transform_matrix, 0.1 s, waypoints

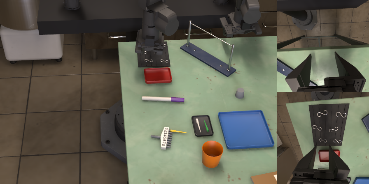R 426 -27 48, 8 -4 -100, 15 99 -3, 39. L 308 299 31, -4 2 -100, -5 100 3, 75. Camera 1648 -173 1043, -72 6 -69, 8 100 1
right matrix: -0.985 0.154 0.079 0.426 0.151 0.988 -0.041 -0.027 -0.084 -0.029 -0.996 0.048; gripper: 0.039
left matrix: -0.998 -0.053 -0.037 0.308 -0.054 0.998 0.024 0.299 0.036 0.026 -0.999 0.031; gripper: 0.075

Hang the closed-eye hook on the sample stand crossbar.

right matrix: -0.985 0.149 0.082 0.426 0.146 0.988 -0.042 -0.028 -0.087 -0.029 -0.996 0.048
